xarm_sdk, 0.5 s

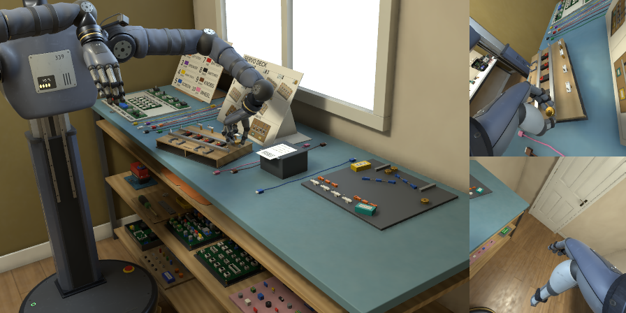R 435 73 1168, 0 0 -100, 100 0 0, 96, tips 15 -12 123, 21 106 124, 4 106 125, -13 107 122, -28 104 102. L 266 549 863, 0 0 -100, 81 59 0, 20, tips 14 -29 124, 24 -64 125, 5 -63 125, -10 -43 56, -22 -42 51. Base. Camera 1737 -335 1544, -79 47 -40, 53 85 -5
right.set_servo_cartesian([434.9, 72.8, 1167.7, -179.9, 0.0, 90.0])
right.set_gripper_position(850)
right.move_thumb(14.9, -12.1, 123.1)
right.move_index(21.1, 105.7, 124.2)
right.move_middle(3.9, 106.3, 125.3)
right.move_ring(-12.6, 106.7, 121.6)
right.move_little(-28.2, 104.4, 102.2)
left.set_servo_cartesian([266.4, 549.3, 863.4, -179.8, 0.1, 126.0])
left.set_gripper_position(175)
left.move_thumb(13.9, -28.7, 123.8)
left.move_index(24.0, -63.8, 125.5)
left.move_middle(5.5, -63.3, 124.9)
left.move_ring(-10.1, -43.3, 55.8)
left.move_little(-21.9, -41.7, 50.5)
base.move(0.0, 0.0, 0.0)

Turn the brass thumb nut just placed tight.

right.set_servo_cartesian([434.9, 72.7, 1168.0, -180.0, 0.0, 90.0])
right.move_thumb(14.9, -12.0, 123.1)
left.set_servo_cartesian([267.3, 549.4, 864.0, -180.0, 0.4, 178.3])
left.set_gripper_position(224)
left.move_thumb(14.9, -26.6, 123.8)
left.move_index(24.1, -67.2, 125.6)
left.move_middle(6.5, -66.9, 124.9)
left.move_ring(-10.1, -39.2, 61.3)
left.move_little(-22.0, -39.5, 54.7)
base.move(-0.2, 0.0, 0.0)
